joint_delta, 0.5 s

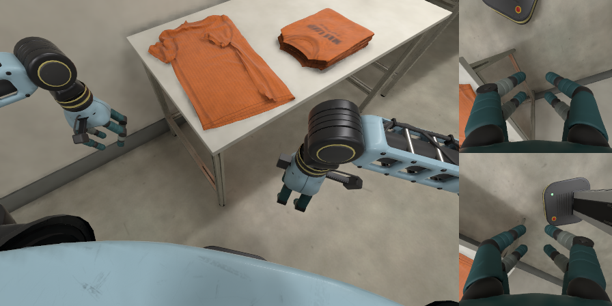R joints 66 40 -77 134 75 -100 -80, 306 -94 945, 0 1 -100, -99 17 0, 27, tips 19 -22 131, 19 22 131, -19 21 131, -19 -21 131. L joints 64 94 -72 126 87 -83 -33, 350 371 948, -1 1 -100, -42 91 1, 29, tips 19 23 131, 19 -23 131, -19 -23 131, -19 23 131. Torso joints 716. Base. Head 12 60. Camera 117 9 1399, 48 10 -87, 20 -98 0

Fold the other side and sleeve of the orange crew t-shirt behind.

R500498500498500500500499t500500501i500499500m500500500r500500500 L500499500498500500499500t500500500i500500500m500500500r500500500 B508579424 E500500
